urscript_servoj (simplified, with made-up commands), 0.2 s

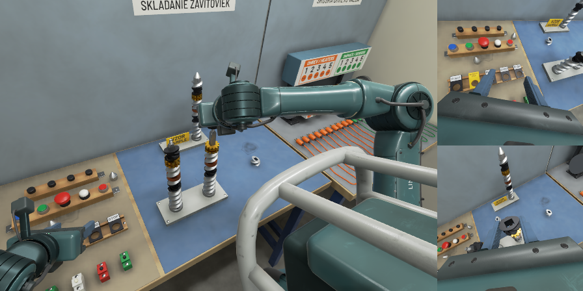R joints 145 19 -106 98 -88 87 87, 487 -75 318, 73 -20 -66, -26 -97 1, 39. L joints 135 88 -118 130 -97 56 24, 452 296 144, 70 -29 -66, -37 -93 1, 62. Torso joints 209. Base. Camera 61 175 651, 65 -41 -64, -48 -87 7
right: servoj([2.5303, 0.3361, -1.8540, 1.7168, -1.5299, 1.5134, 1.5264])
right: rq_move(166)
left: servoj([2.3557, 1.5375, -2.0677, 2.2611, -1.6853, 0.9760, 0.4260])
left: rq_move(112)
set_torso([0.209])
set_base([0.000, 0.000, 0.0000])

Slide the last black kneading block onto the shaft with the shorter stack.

right: servoj([2.5097, 0.3397, -1.8686, 1.7227, -1.5583, 1.4936, 1.5351])
right: rq_move(189)
